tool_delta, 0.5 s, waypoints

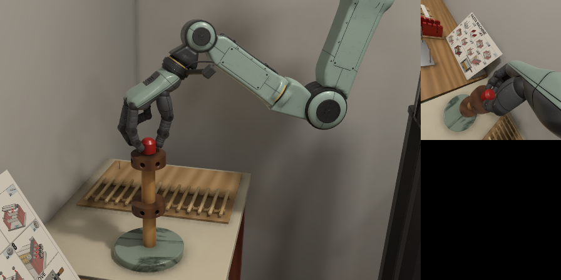R -125 419 1050, 1 100 0, -93 1 -38, 26, tips 19 33 148, 31 77 150, 9 78 150, -13 50 69. Camera 712, 1 36 93, 100 -3 0

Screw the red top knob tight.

R500500500500500586485t501511498i499495499m500494497r500502499
